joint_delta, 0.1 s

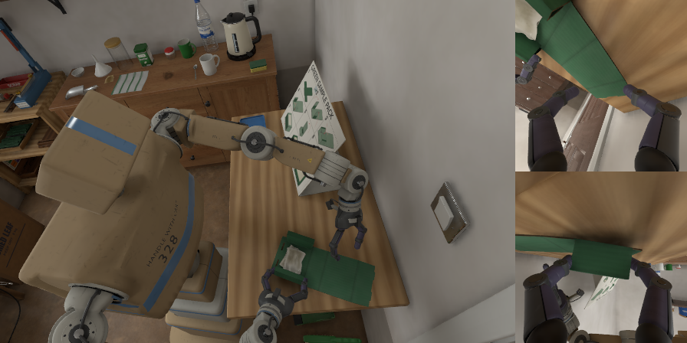R joints 57 42 -72 110 -39 -5 -28, 391 -41 40, 18 80 -57, -97 23 1, 78, tips 0 -49 146, 0 46 146. L joints 94 -7 -127 22 -43 57 13, 560 40 63, 2 -52 -85, 71 60 -36, 66, tips 0 42 142, 0 -41 143. Torso joints 480. Base. Camera 481 -304 922, -21 58 -79, 98 14 -16

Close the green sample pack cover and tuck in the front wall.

R532475519416433634608484t500522498i500467494 L499499490496512513511499t500500500i500500500
